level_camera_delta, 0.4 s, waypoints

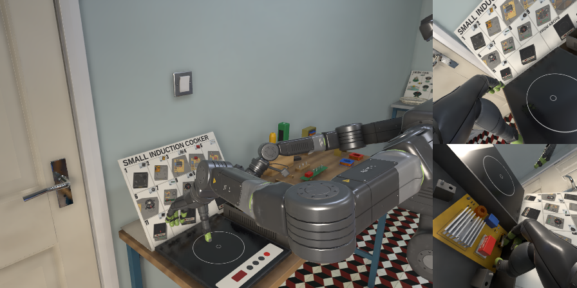R 82 595 1053, -18 97 17, -73 -1 -69, 18, tips 15 24 124, 15 71 126, 7 43 74, -10 40 66, -21 39 59. L -71 493 750, 0 100 0, 70 0 -71, 96, tips 15 12 123, 21 -106 124, 4 -106 125, -13 -107 122, -28 -104 102. Base. Camera 627, -1 32 95, 100 2 0

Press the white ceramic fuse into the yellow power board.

R502504500501499499501t500499500i502498500m500500500r500500500l500500500 L501500500500501500500 B500500500
